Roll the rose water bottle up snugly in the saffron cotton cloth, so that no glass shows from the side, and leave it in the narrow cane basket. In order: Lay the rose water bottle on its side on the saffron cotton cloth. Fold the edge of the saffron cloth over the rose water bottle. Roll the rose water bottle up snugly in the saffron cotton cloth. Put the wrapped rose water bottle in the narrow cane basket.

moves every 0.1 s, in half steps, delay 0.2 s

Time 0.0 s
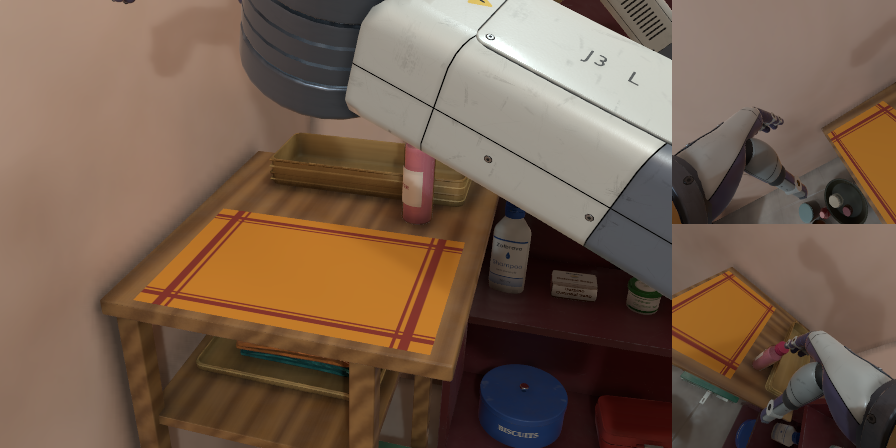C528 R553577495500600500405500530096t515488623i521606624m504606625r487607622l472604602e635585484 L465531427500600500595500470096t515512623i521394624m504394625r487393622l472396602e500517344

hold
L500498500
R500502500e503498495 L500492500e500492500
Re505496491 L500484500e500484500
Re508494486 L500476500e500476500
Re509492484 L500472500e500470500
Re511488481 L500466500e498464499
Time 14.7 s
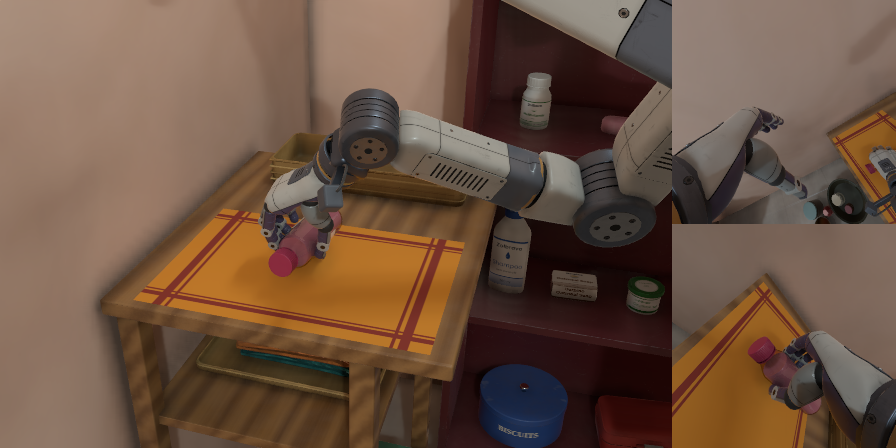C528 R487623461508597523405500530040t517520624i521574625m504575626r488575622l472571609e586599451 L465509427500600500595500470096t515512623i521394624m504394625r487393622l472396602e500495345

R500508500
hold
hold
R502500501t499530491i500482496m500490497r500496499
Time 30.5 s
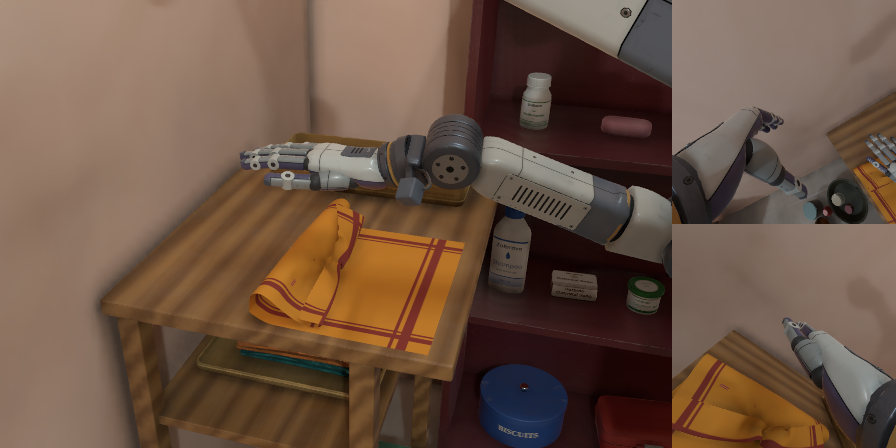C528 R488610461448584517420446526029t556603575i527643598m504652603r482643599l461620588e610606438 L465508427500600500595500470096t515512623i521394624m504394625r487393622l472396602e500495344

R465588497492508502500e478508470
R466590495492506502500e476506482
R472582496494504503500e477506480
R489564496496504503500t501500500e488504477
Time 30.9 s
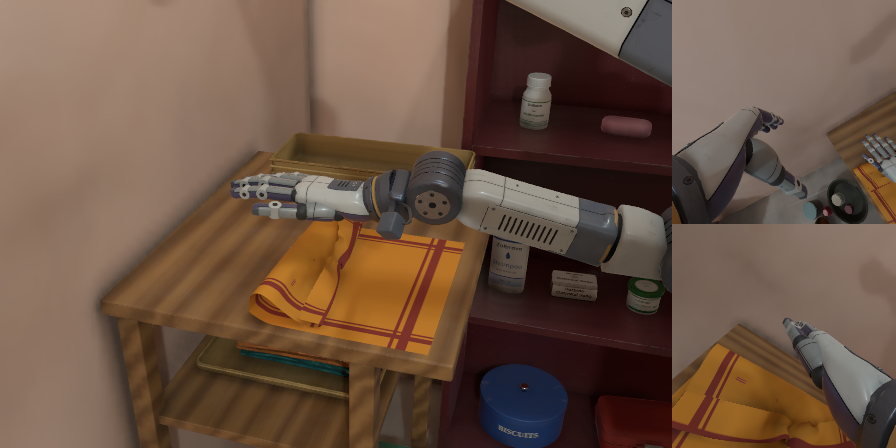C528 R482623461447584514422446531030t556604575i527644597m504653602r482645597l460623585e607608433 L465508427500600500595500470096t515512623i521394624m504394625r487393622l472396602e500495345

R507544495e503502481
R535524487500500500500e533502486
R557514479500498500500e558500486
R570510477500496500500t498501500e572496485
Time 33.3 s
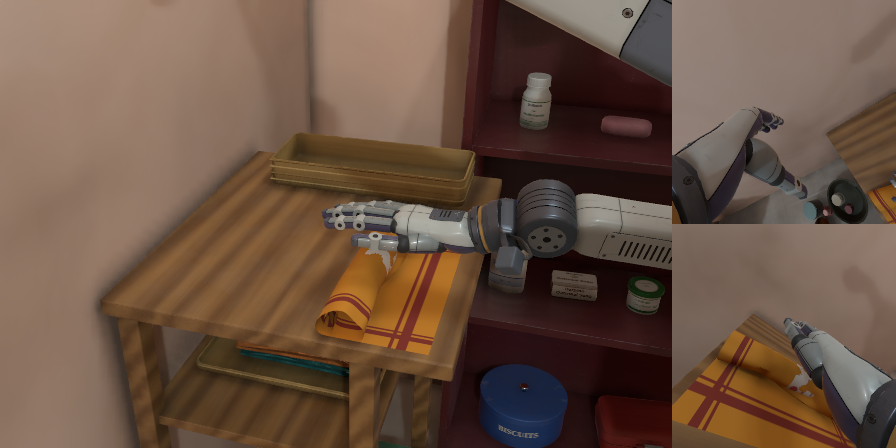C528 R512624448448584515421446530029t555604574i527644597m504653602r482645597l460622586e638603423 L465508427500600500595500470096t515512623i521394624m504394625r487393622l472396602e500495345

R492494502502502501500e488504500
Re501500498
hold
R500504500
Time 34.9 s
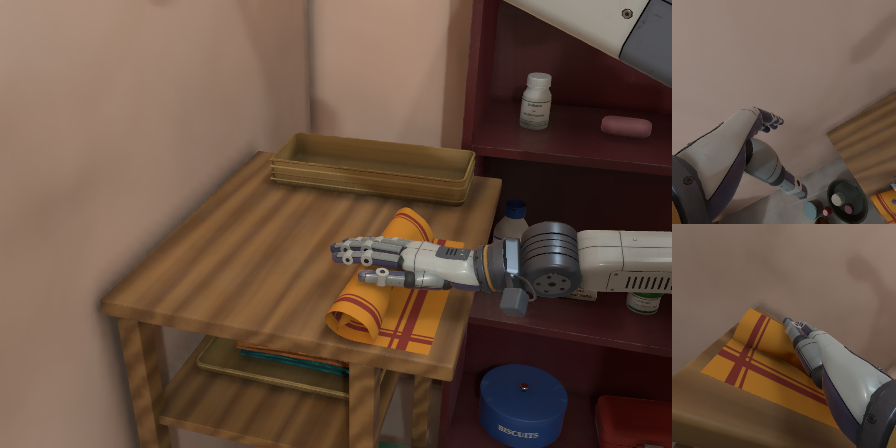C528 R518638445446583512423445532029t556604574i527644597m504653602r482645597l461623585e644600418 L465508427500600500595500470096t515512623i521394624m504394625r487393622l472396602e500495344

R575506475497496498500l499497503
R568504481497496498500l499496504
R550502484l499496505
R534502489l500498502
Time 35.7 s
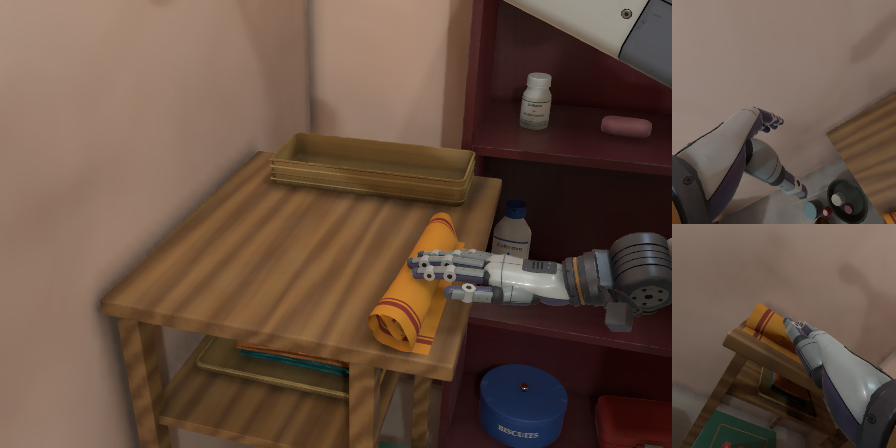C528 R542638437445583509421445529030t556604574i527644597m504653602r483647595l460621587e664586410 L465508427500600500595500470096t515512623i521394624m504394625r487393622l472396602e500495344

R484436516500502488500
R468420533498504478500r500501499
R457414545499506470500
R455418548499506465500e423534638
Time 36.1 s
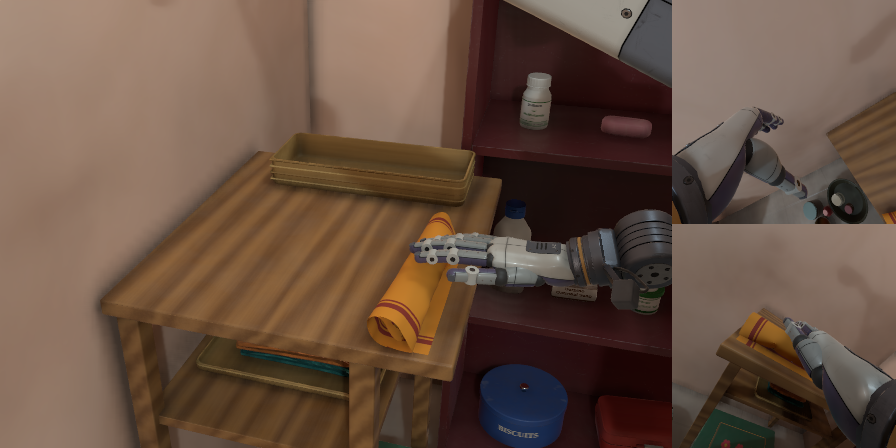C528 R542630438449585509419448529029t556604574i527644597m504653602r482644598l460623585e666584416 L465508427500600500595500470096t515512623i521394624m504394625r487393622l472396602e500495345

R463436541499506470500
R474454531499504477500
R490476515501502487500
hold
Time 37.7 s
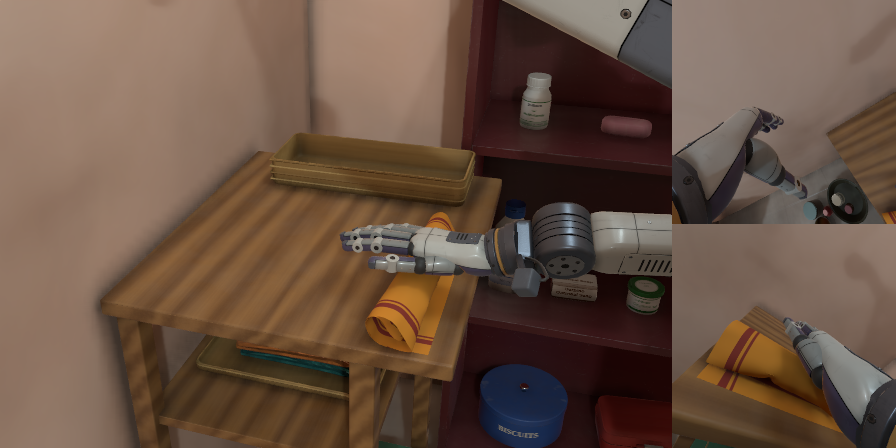C528 R520633446449585511421448534029t556604574i527644597m504653602r483645597l460623585e645599421 L465508427500600500595500470096t515512623i521394624m504394625r487393622l472396602e500495345

R555506480500498500500
R555502480500498500500
R544502486500498500500
R528502490l500499501
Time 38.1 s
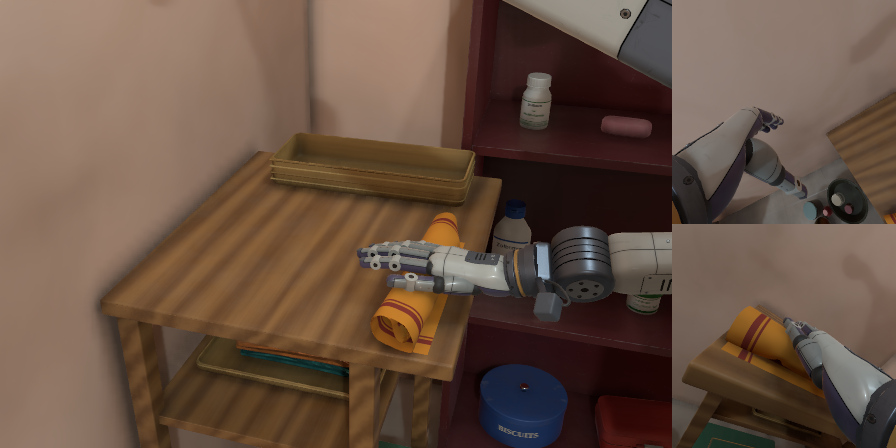C528 R527638442446583511423446533029t556604574i527644597m504653602r483645597l460623584e651596415 L465508427500600500595500470096t515512623i521394624m504394625r487393622l472396602e500495344

R517498494
R511492497
R505480498l499499502
R502464501499498497500l500500501
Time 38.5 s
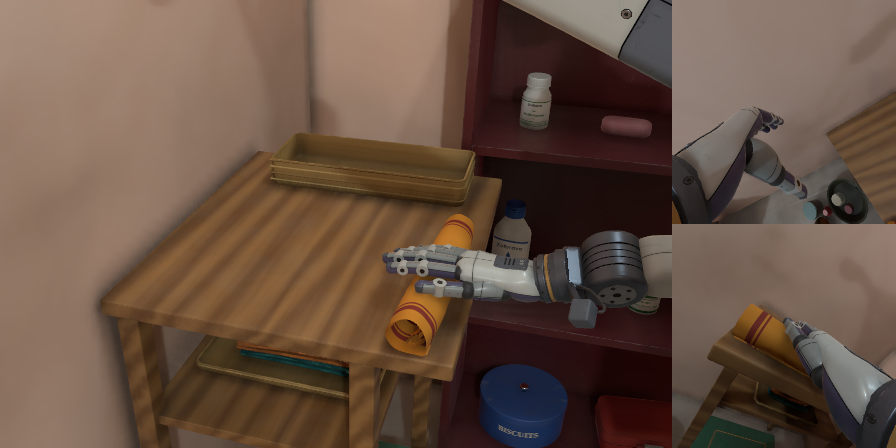C528 R534638440446583511422445532029t556604574i527644597m504653602r483645597l460623584e657592412 L465508427500600500595500470096t515512623i521394624m504394625r487393622l472396602e500495344

R498440512499500490500l500501500
R494420527499500481500
R490412538499502470500l500501498e480494635
R490416543497502464500e454496648
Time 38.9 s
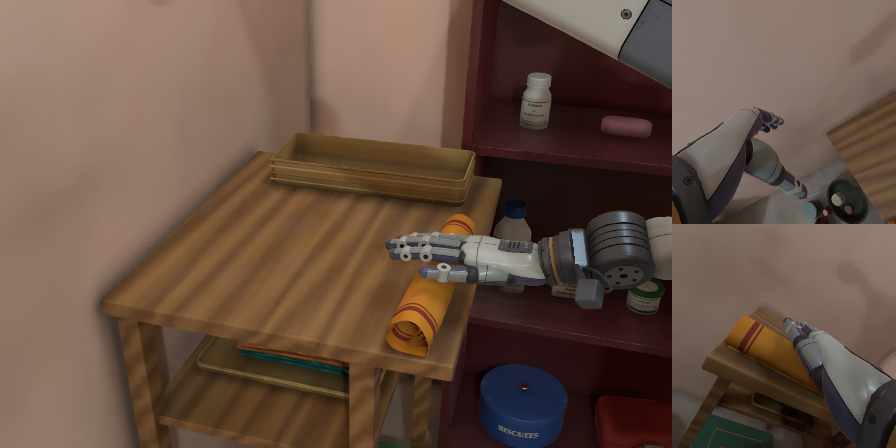C528 R535631441449585511421448532029t556604574i527644597m504653602r483645597l460623586e659590417 L465508427500600500595500470096t515512623i521394624m504394625r487393622l472396602e500495345

R492432535497500469500l500501498e446498619
R495452525499500477500e453500581
R498474512501500487500e471500541
Rl499502498e488500514
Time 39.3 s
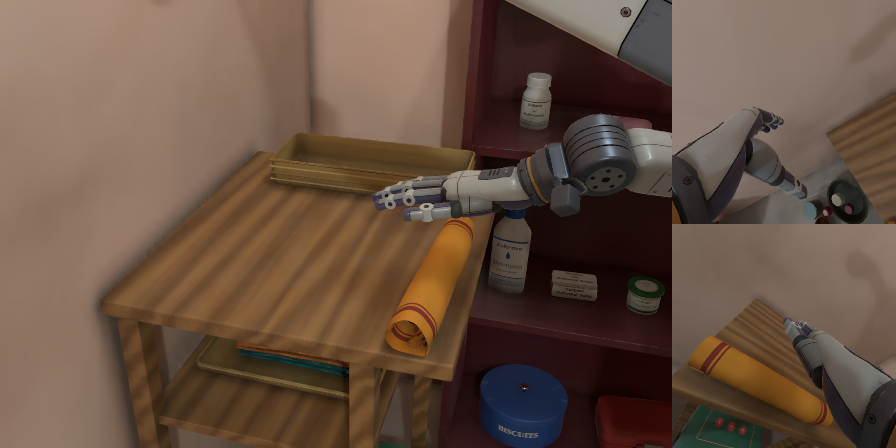C528 R534615448466594510413465533029t556604574i527644597m504653602r483645597l460622587e652589444 L465508427500600500595500470096t515512623i521394624m504394625r487393622l472396602e500495344

hold
hold
Rl500501499
Rt510492504i499495505m500498502
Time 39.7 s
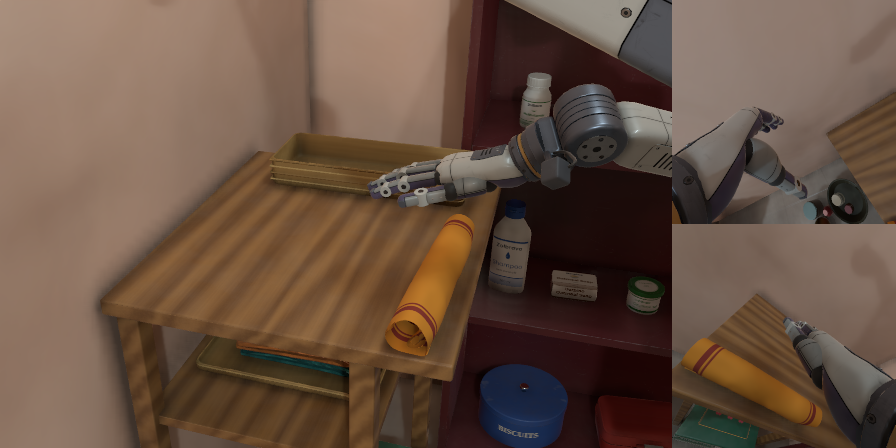C528 R534611450474596509410472533029t556604574i527644597m504653602r483645597l460623586e649589449 L465508427500600500595500470096t515512623i521394624m504394625r487393622l472396602e500495344

Rt523467521i497484516m500487512r501495506l501499502
Rt515437538i495475521m500474518r502485514l504493508
Rt481414546i495468522m500463519r504476518l508488513
Rt441412531m500472512r504471517l509488512
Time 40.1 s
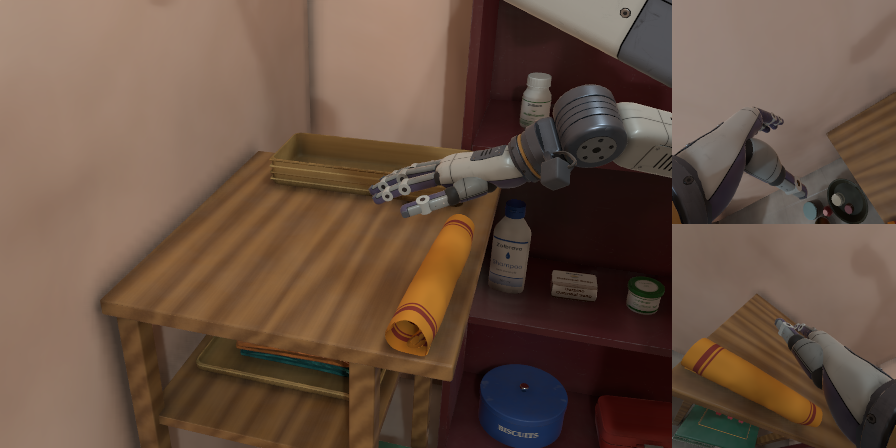C528 R533611450474596509410472533033t566596579i526638602m504650605r483644598l460623585e649589449 L465509427500600500595500470096t515512623i521394624m504394625r487393622l472396602e500495344

Rt449443514m500481506r503483509l508488510
Rt465469499m500489502r501486506
Rt488488497l502495504
R500502500t493504500i500494501m499491500r500488502l501494504
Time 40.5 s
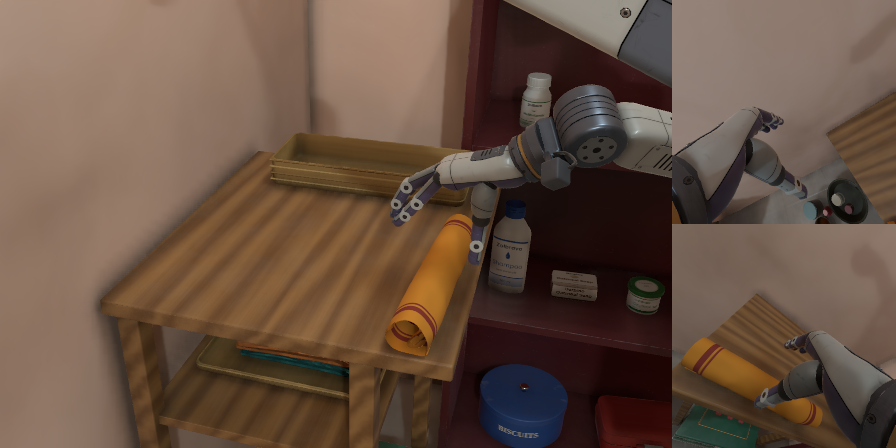C528 R533611450474596509410472533095t529499626i521606624m504613625r487614619l470610598e649589449 L465509427500600500595500470096t515512623i521394624m504394625r487393622l472396602e500495344

R499512497494496494500t496508501i500490501m499487500r500486500l501491505
R497526496488490489500
R493542496484486484500t499504500i500498499m500495500r500496500l501498501
R491552495482484483500t500502500i500500499m500498500r500498500l500499501
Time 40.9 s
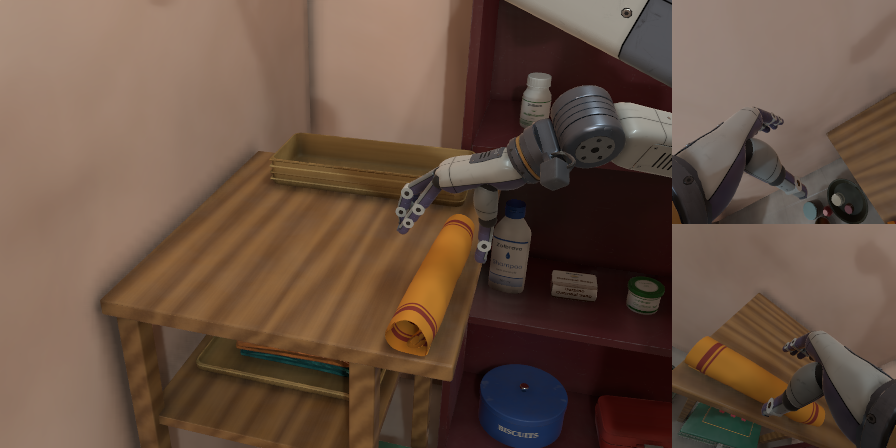C528 R534612450475597508409474533090t516495625i521598627m504601625r487601622l472601604e648589450 L465508427500600500595500470096t515512623i521394624m504394625r487393622l472396602e500495344

R493556496486488488500t500506501i500499500m500498500
R494552499t500499500i500501500m500499500l500498501
R496544500t500508500i500496500m500497500
R497536501500500500500t500497499i500501500m501500500
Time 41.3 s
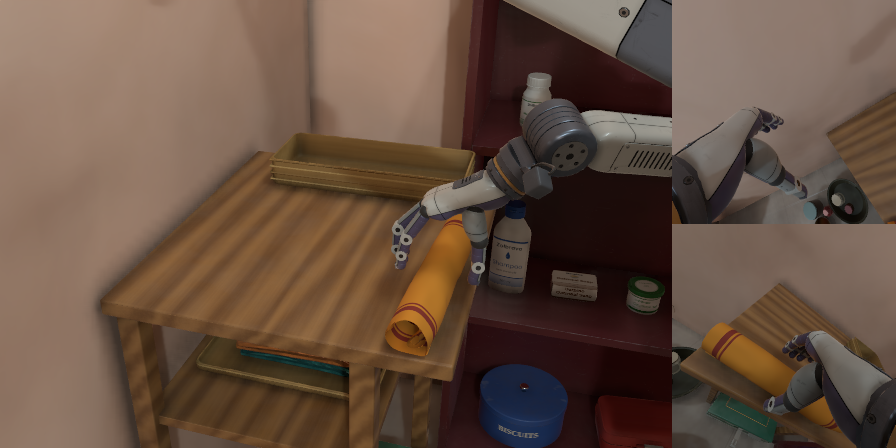C528 R532622448486599495404487526080t515500625i521594626m504595625r487595621l472596607e644586458 L465509427500600500595500470096t515512623i521394624m504394625r487393622l472396602e500495344

R499522502t500505500i500497500m500498500
Rt500496499i500502500m500502500
Rt500497500
Rt500496500
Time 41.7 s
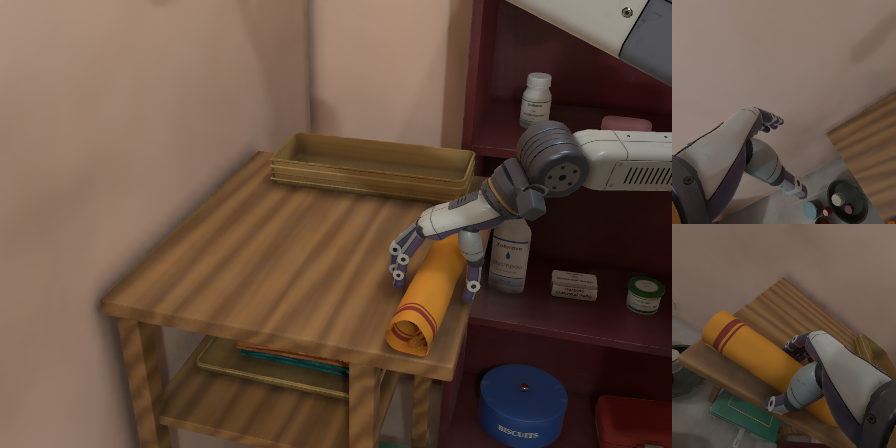C528 R532629448486599494404488525076t515502625i521594626m504593625r487595621l472596607e644587456 L465508427500600500595500470096t515512623i521394624m504394625r487393622l472396602e500495344

Rt500504500i500495500m500494500r500493500l500495502
Rt500509500i500490500m500488500r500487500l501489502
R501504498500500500500i500490500m500488500r500487500l501489502
Rt500511500i500490500m500488500r500488500l500487501
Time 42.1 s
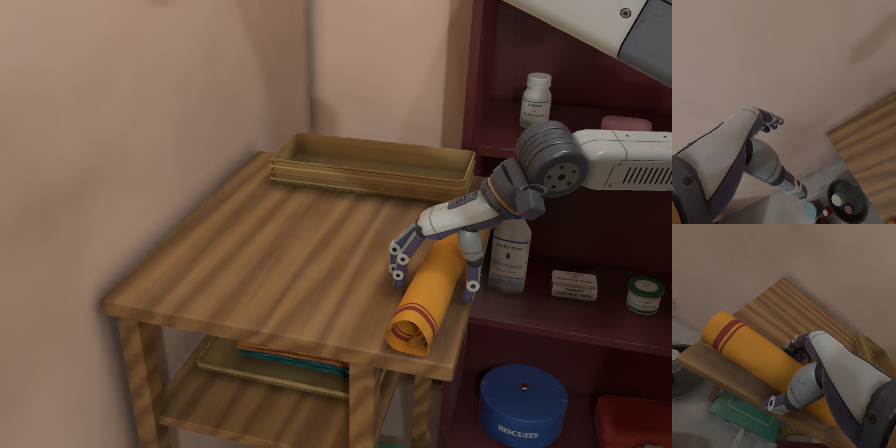C528 R532629448486599494404488525074t515502625i521592626m504591625r487591621l472593608e644587457 L465509427500600500595500470096t515512623i521394624m504394625r487393622l472396602e500495344

Rt500510500i500490500m500488500r500488500l500488500
R499502502t500510500i500489500m500488500r500488500l500488500
Rt500510500i500487500m500489500r500490500l500490500
Rt500510500i500494500m500495500r500495500l500495500
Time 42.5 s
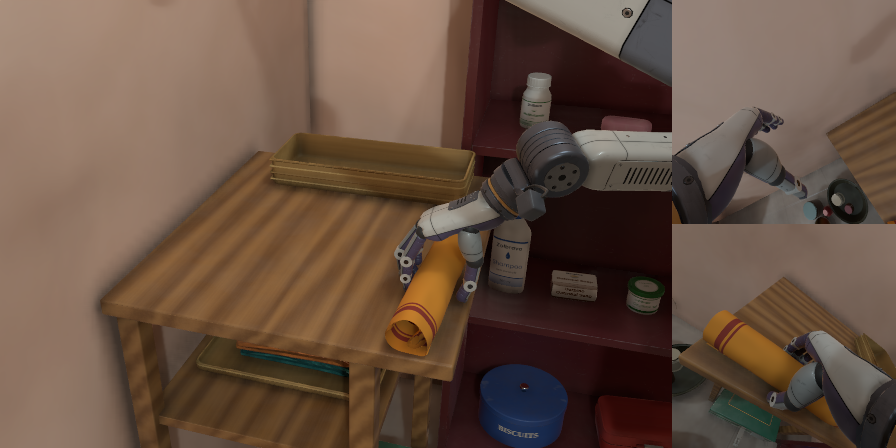C528 R532629448487599494404489525050t515512625i521579626m504576625r487575621l473576609e644588457 L465508427500600500595500470096t515512623i521394624m504394625r487393622l472396602e500495344

Rt500503500i500492500m500495500r500497500l500497500
Rt500514498i500490498m500495498r500495500l500496500
Rt502529493i500482495m500490497r500494500l500495500
Rt503541487i499476492m501487495r500494500
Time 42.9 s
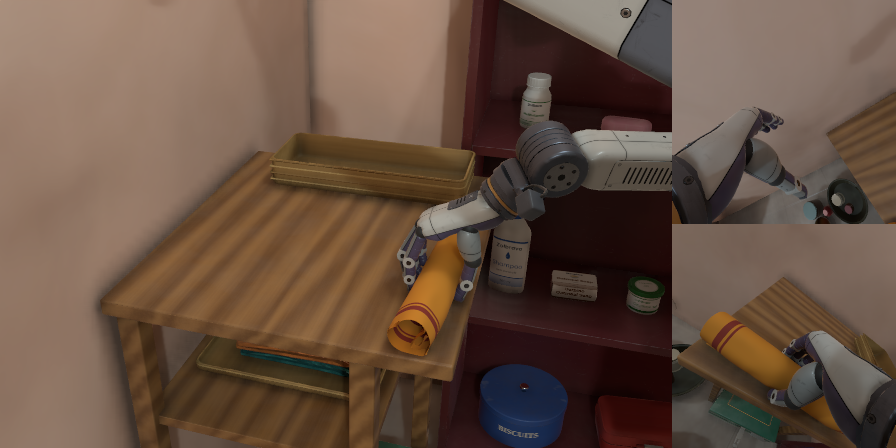C528 R532629448487599494404488525043t515514625i521573627m504570626r487569622l472569609e644588457 L465508427500600500595500470096t515512623i521394624m504394625r487393622l472396602e500495344

R500498500
R497478501r500496499
R495456504500504500500t502537488i500478493m500489496
R489444524502520501500r501495499
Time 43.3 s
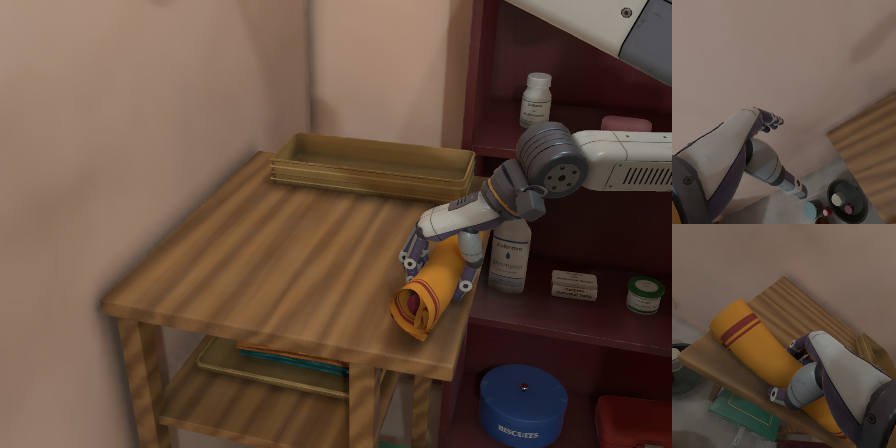C528 R532630448487599494404489525035t517519624i520570625m504567625r487566623l472568610e644588457 L465509427500600500595500470096t515512623i521394624m504394625r487393622l472396602e500495344

R479444546503536502500m500488496l500496499
R472450560503548502500i500478493
R467456568505554503500
R468462574505556503500t500536488
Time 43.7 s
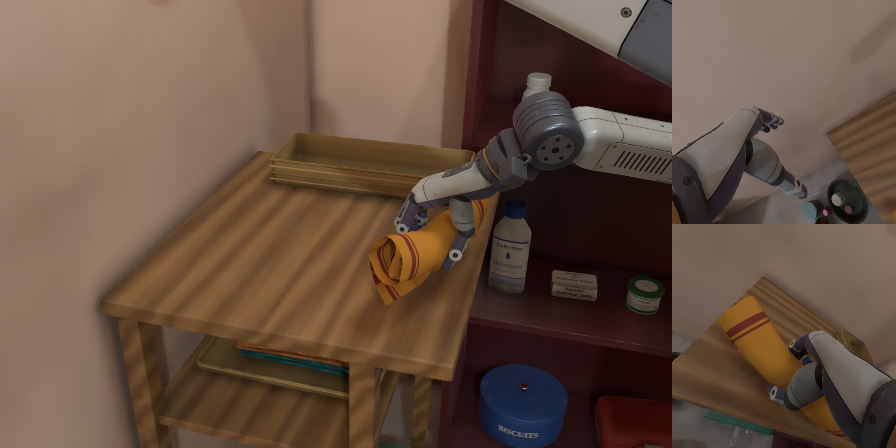C528 R529619455485599498410487542033t519520624i520569625m504566625r487565623l472567609e640590456 L465508427500600500595500470096t515512623i521394624m504394625r487393622l472396602e500495344

R470466579506554501500i500478494
R474474588506554501500e422524496
R477482595506554501500e426516502
R483490600504552500500i500477493r500495499
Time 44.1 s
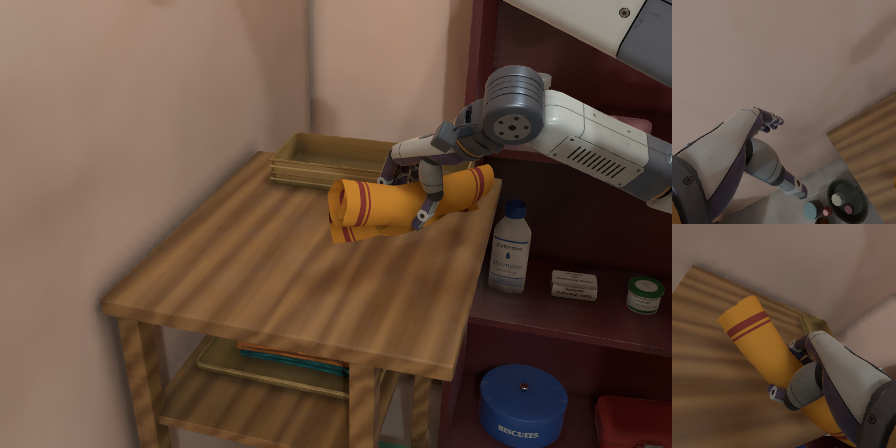C528 R522612471484599507433484573033t519520624i520569625m504566625r487565623l472567609e626599450 L465509427500600500595500470096t515512623i521394624m504394625r487393622l472396602e500495344

R485494601504548500500t500537488
R486496604506546501500r501493497
R487496602505546503500r501492497
R488496603505546503500e434490520
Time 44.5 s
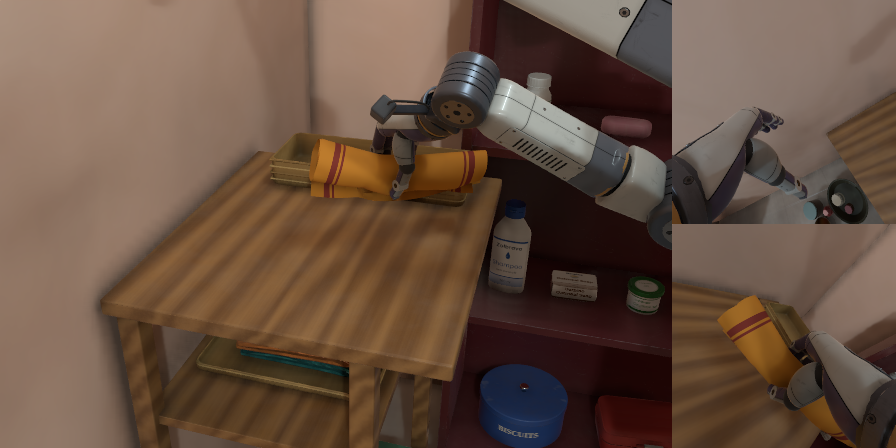C528 R519610493487598515464482591033t519520624i520569625m504566625r487564623l472567609e611602451 L465509427500600500595500470096t515512623i521394624m504394625r487393622l472396602e500495344

R488496603504546500500r500493498e431484526
R488498603504546500500e426478526
R486498604506544501500t499536488e424472526
R484500599504534500500e435468530
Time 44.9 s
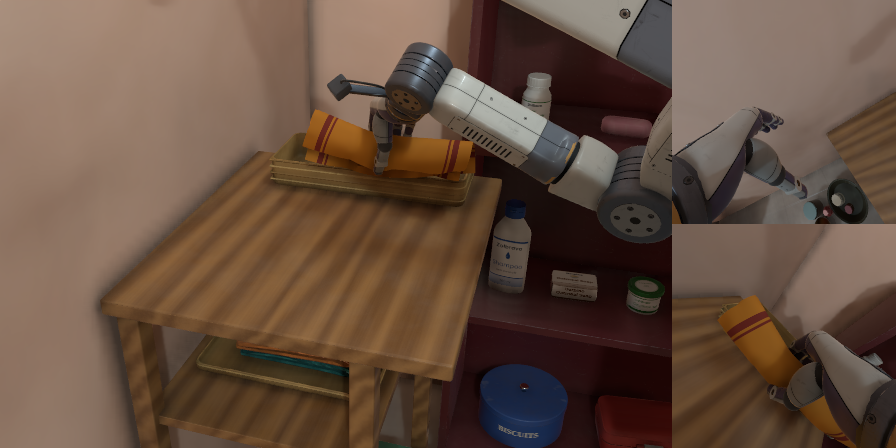C528 R516610515492598521496479598033t520520624i520569625m504565625r487564622l472566609e597600454 L465509427500600500595500470096t515512623i521394624m504394625r487393622l472396602e500495344

R485502592503522502500
R489506574502510501500
R492506552
R494500527
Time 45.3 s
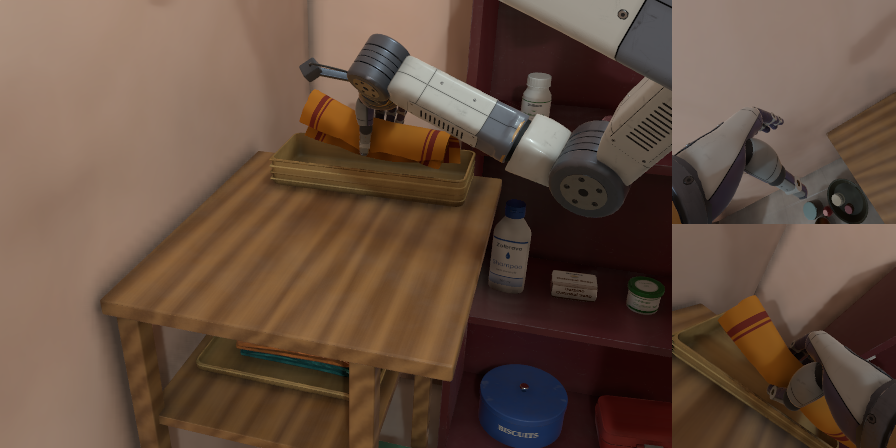C528 R513611535496597524518477596033t520520624i520569625m504565625r487564622l472566609e583593460 L465509427500600500595500470096t515512623i521394624m504394625r487393622l472396602e500495345

hold
hold
hold
R500498500i501478494
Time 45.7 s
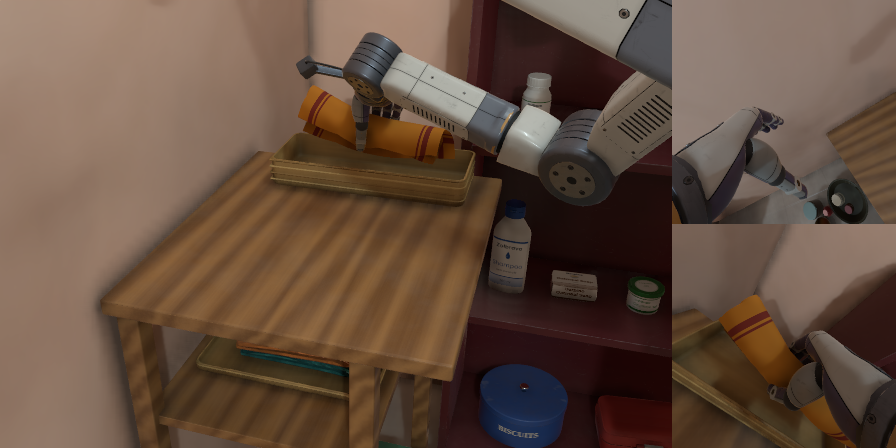C528 R512612540496597524518477596032t520520624i520569625m504565625r487563622l472566609e580591463 L465509427500600500595500470096t515512623i521394624m504394625r487393622l472396602e500495345

Rt499535489
Rr501493498
Rl500498500
Rt499534490i499480494m501491497
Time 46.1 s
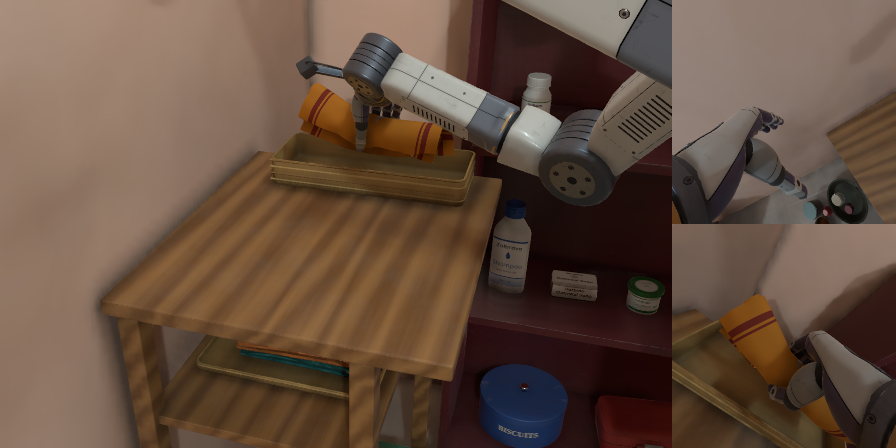C528 R512612540496597524518477596031t520520624i521568625m504564625r487563622l472567609e580591463 L465509427500600500595500470096t515512623i521394624m504394625r487393622l472396602e500495345

Rt499532490
Rt499532491
Ri499481495m500492497
R501504498497500501500t498530492i499482495
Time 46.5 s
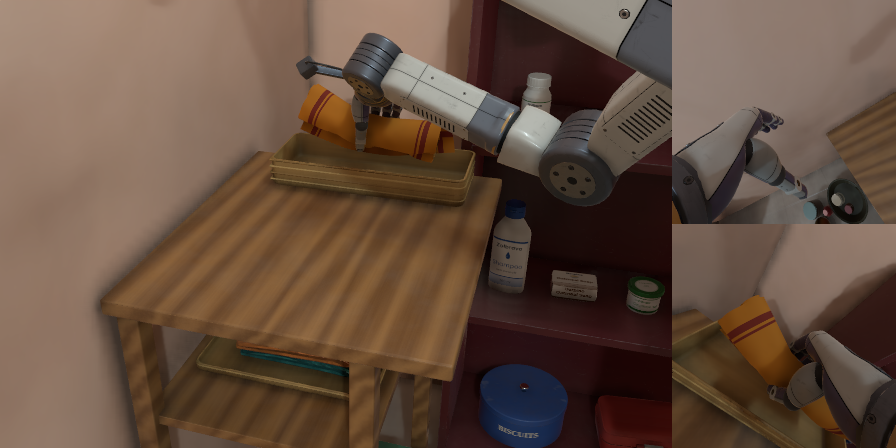C528 R512612540496597524518477596031t520520624i521567625m504564625r487563623l472567609e580591463 L465509427500600500595500470096t515512623i521394624m504394625r487393622l472396602e500495345

R500526500489500503500i500483495
R501550503482500504500t498529492
R503562506481502505500t497529493i500484496m500493497
R504562509484502505500t497528493
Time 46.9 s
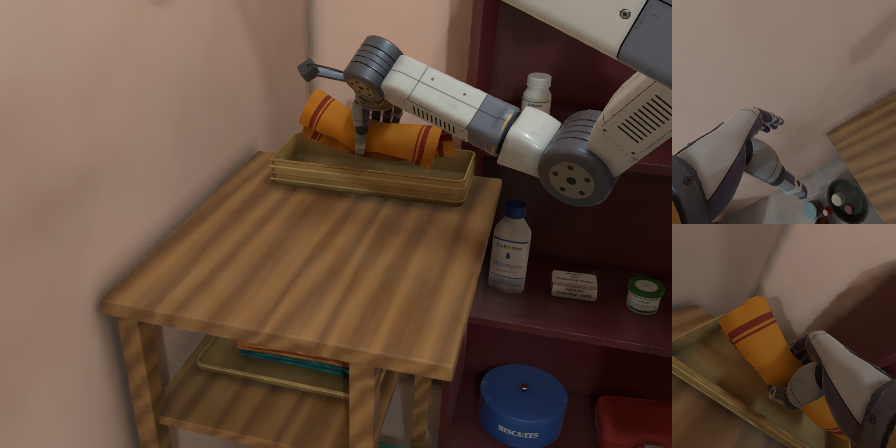C528 R512614540495598521518480596031t521519624i520567625m504563625r487563623l472567609e580591463 L465509427500600500595500470096t515512623i521394624m504394625r487393622l472396602e500495345

R505552512t497529493i500484496
R503532511
R503514506t497529493
Rt497528493r501494498
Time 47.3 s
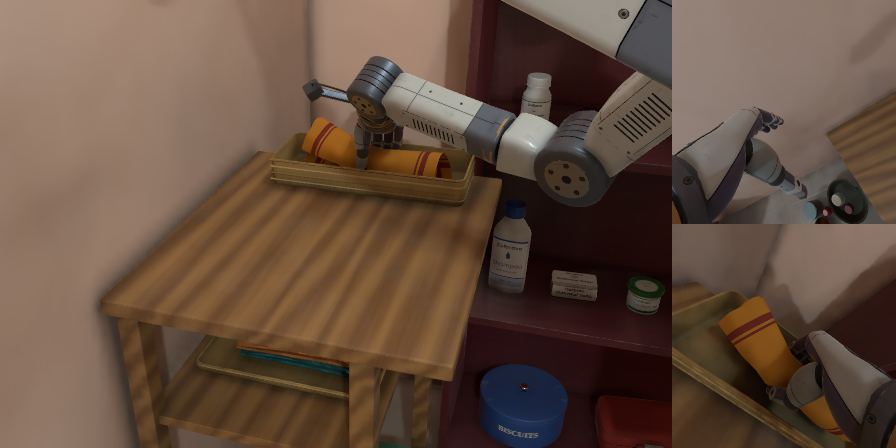C528 R513628542493599510519491598031t520519624i521566625m504563625r487563623l472567609e579591462 L465509427500600500595500470096t515512623i521394624m504394625r487393622l472396602e500495345

hold
hold
hold
hold
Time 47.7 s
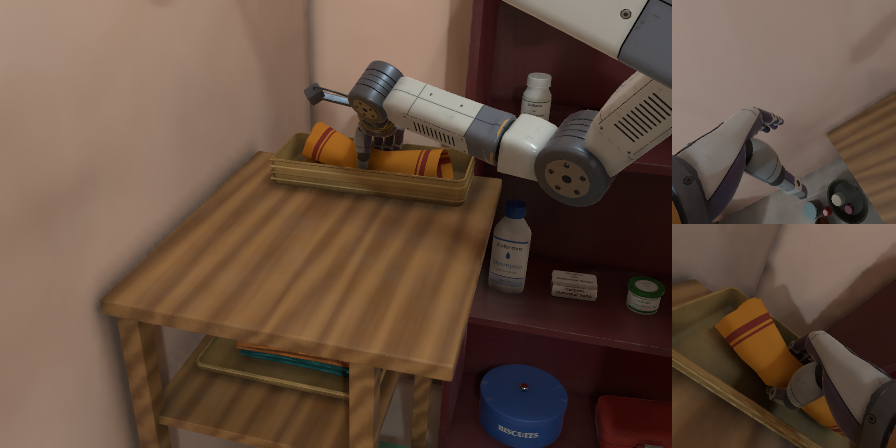C528 R513629542493599511519491598031t520519624i521566625m504563625r487562623l472567609e579591462 L465508427500600500595500470096t515512623i521394624m504394625r487393622l472396602e500495345

hold
hold
hold
hold
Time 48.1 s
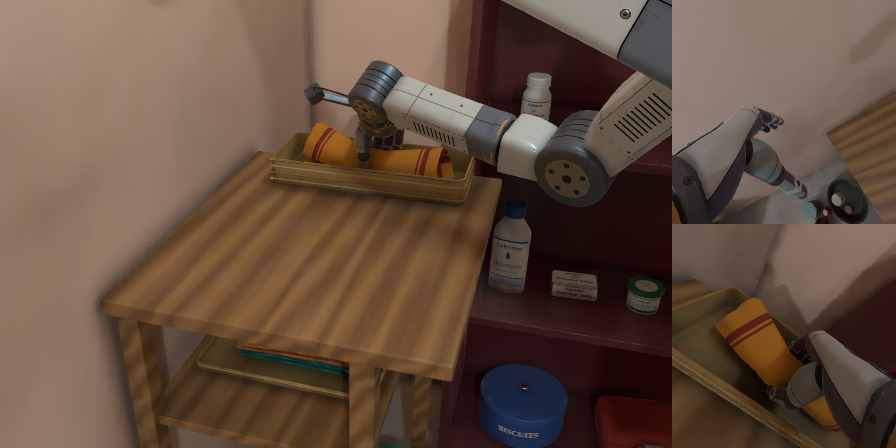C528 R513629542493599511519491598031t520519624i521566625m504563625r487563623l472568609e579591462 L465509427500600500595500470096t515512623i521394624m504394625r487393622l472396602e500495345

R500502500i499485496m501494498r501495498l500498500
Rt497517497i499495498m501503499r500503499l500505501
Rt496499501i500511501m500514501r500513500l499515501
R500502500500500500500t495487501i500520500m500520500r500519500l498521499
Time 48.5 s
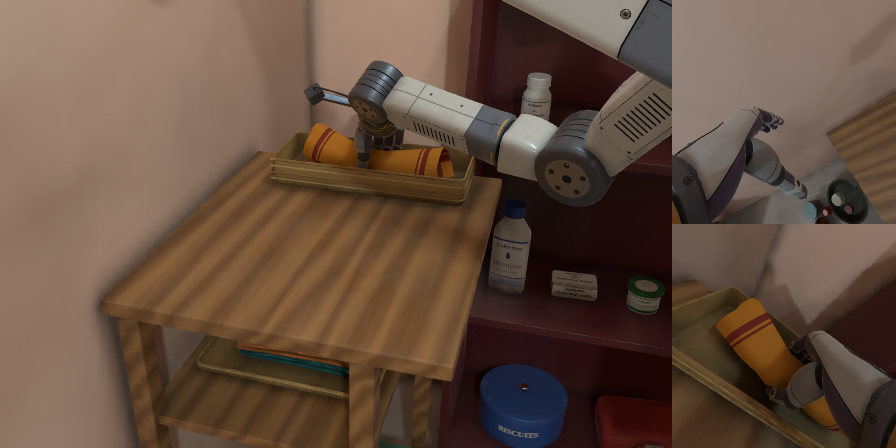C528 R513629542493599511519491598030t520519624i521566625m504563625r487563623l472568609e579591462 L465508427500600500595500470096t515512623i521394624m504394625r487393622l472396602e500495345

Rt496483500i501521499m500518500r501517500l500516498
Rt496482499i500516498m500514499r500513499
Rt497486499i500506500r500509499
Rt498490499i500499500r500505499l501501500
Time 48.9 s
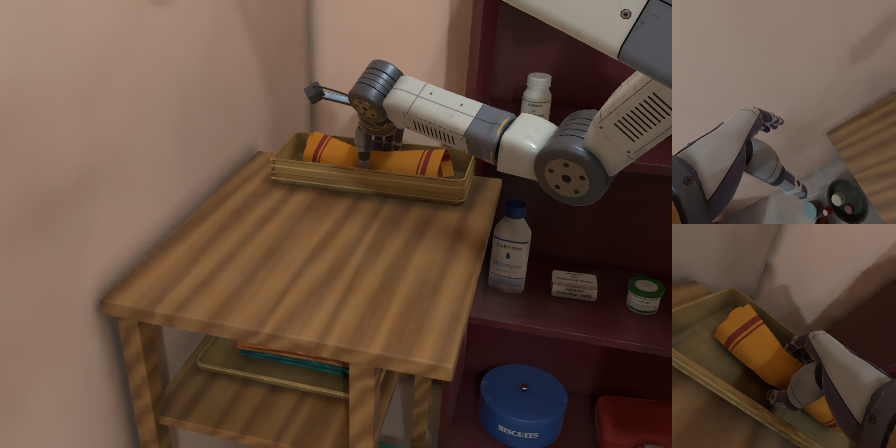C528 R513629543492599511519491598060t516510625i521587625m504583625r488582623l472589609e579590462 L465508427500600500595500470096t515512623i521394624m504394625r487393622l472396602e500495345

R499498497m500501500
R498478495505500498500t500496500
R498452492514500496500t501502500
R498428487519500495500t502505500
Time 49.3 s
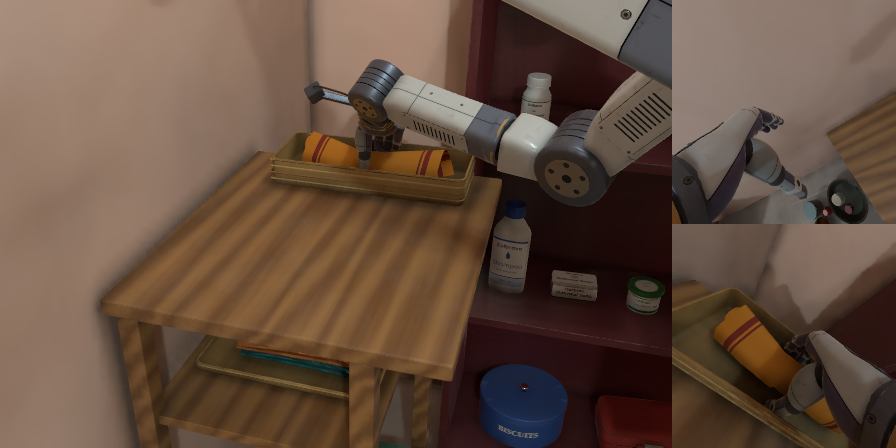C528 R513628542493599511519491598075t513499624i521588625m504589625r488589622l473590609e579591462 L465509427500600500595500470096t515512623i521394624m504394625r487393622l472396602e500495345

R498416478520500493500t502505500l500501500e510500503
R504414463518502492500
R513420448515504490500
R521426434511504488500
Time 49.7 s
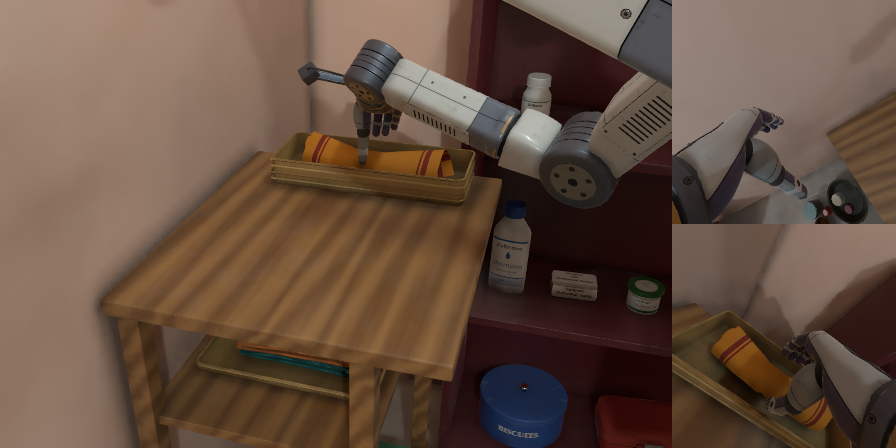C528 R513613539497597524519477596070t515504624i521588625m504589625r488589622l473591609e580591462 L465508427500600500595500470096t515512623i521394624m504394625r487393622l472396602e500495345

R523434430509504489500
R520448440508504490500
R513466457504504493500
R505484478
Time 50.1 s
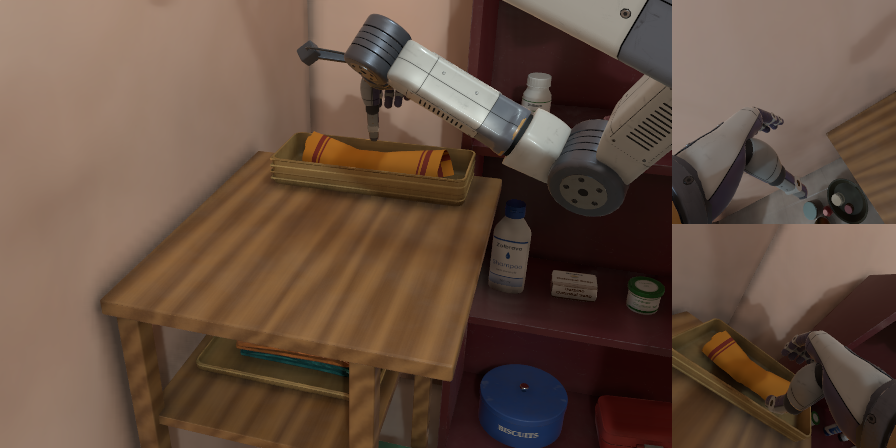C528 R517599528503595532519468593069t515505624i521588625m504589625r488589622l473591609e582593460 L465509427500600500595500470096t515512623i521394624m504394625r487393622l472396602e500495345

R501494494499500497500
hold
hold
hold
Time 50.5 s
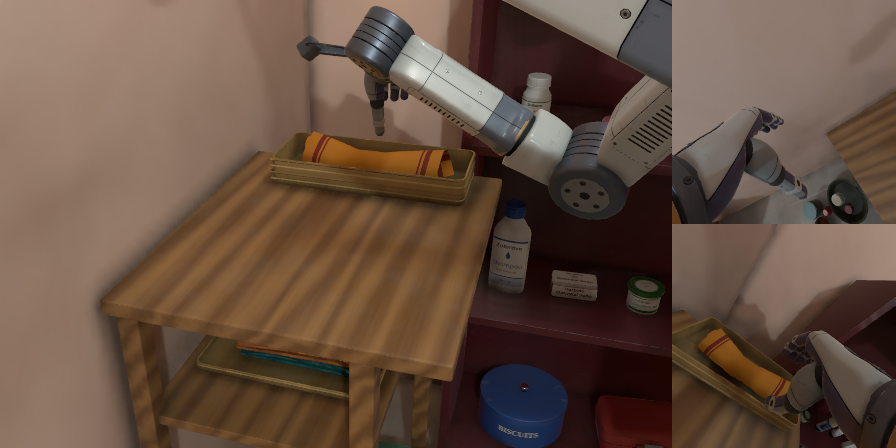C528 R519594522507594533520466592069t515505624i521588625m504589625r488589622l473591609e582594459 L465509427500600500595500470096t515512623i521394624m504394625r487393622l472396602e500495345

hold
hold
hold
hold
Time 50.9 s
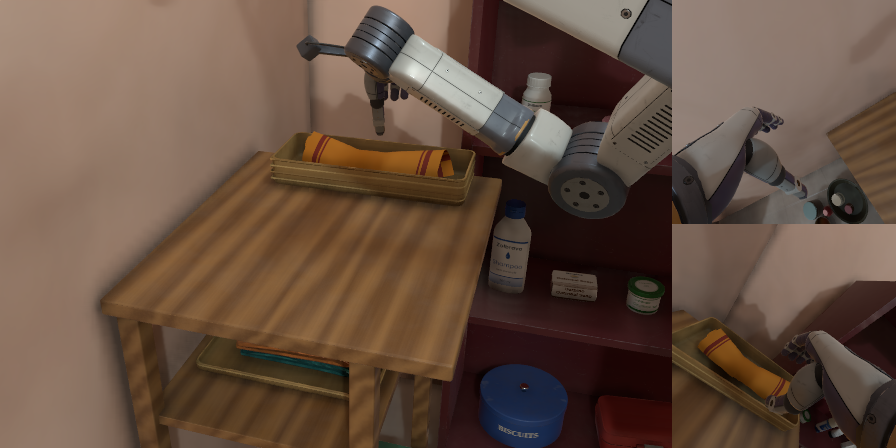C528 R519594522507594533519466592069t515505624i521588625m504589625r488589622l473591609e582594460 L465508427500600500595500470096t515512623i521394624m504394625r487393622l472396602e500495345

hold
hold
hold
hold
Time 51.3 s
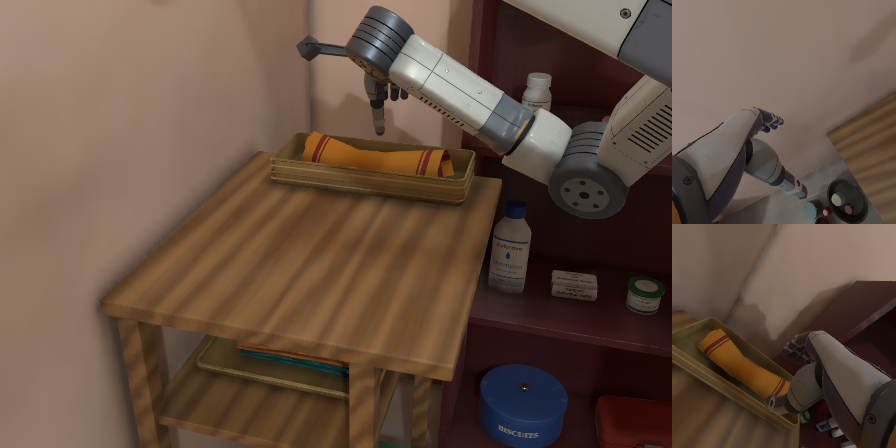C528 R519594522507594533519466592069t515505624i521588625m504589625r488589622l473591609e582594460 L465508427500600500595500470096t515512623i521394624m504394625r487393622l472396602e500495344

done
